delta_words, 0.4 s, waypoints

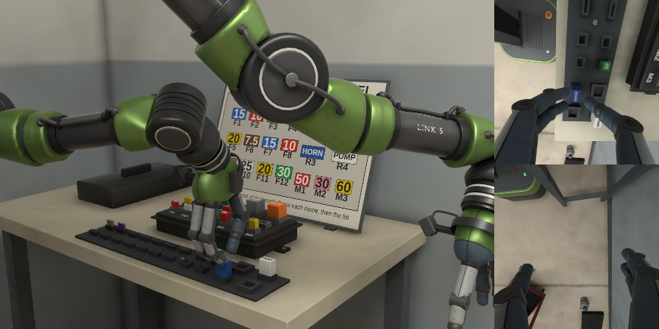R 303 370 688, 0 100 0, 66 0 75, 126, tips 0 -75 146, 12 74 147, -12 74 147. L -42 318 818, 4 100 6, 63 -7 77, 21, tips 0 19 146, 12 -18 146, -12 -19 147. Base. Camera 376, 0 22 98, 100 1 0

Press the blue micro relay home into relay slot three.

R right 0 tipaway 0 L down 17t500500499i500500500m500500500 B500500500
